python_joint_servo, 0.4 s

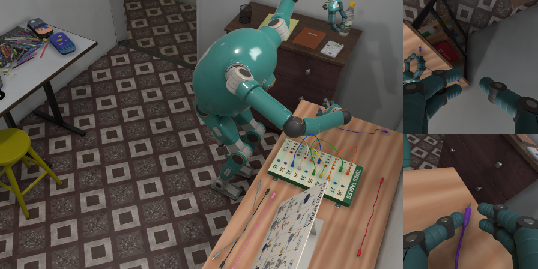R joints 101 44 -78 82 141 -63 -30, 445 70 803, -50 68 -53, 49 73 47, 18, tips 0 -18 145, 12 17 146, -12 18 146. L joints 147 131 -77 122 -62 93 89, 369 399 1079, 45 -22 -87, 50 87 4, 22, tips 0 20 146, 12 -19 147, -12 -19 146. Torso joints 357. Base. Camera 630 -1578 2193, -33 61 -72, 88 48 0
right.servo_j([1.755, 0.763, -1.360, 1.431, 2.458, -1.095, -0.532])
right.gripper.move(0.018)
right.move_thumb(0.000, -0.018, 0.145)
right.move_index(0.012, 0.017, 0.146)
right.move_middle(-0.012, 0.018, 0.146)
left.servo_j([2.561, 2.285, -1.344, 2.136, -1.088, 1.622, 1.556])
left.gripper.move(0.022)
left.move_thumb(0.000, 0.020, 0.146)
left.move_index(0.012, -0.019, 0.147)
left.move_middle(-0.012, -0.019, 0.146)
torso.move(0.357)
base.move(0.000, 0.000, 0.000)

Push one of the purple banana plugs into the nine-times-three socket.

right.servo_j([1.727, 0.731, -1.367, 1.423, 2.433, -1.065, -0.538])
right.gripper.move(0.011)
right.move_thumb(0.000, -0.014, 0.146)
right.move_index(0.012, 0.013, 0.146)
right.move_middle(-0.012, 0.014, 0.146)
left.move_thumb(0.000, 0.020, 0.145)
left.move_middle(-0.012, -0.020, 0.146)
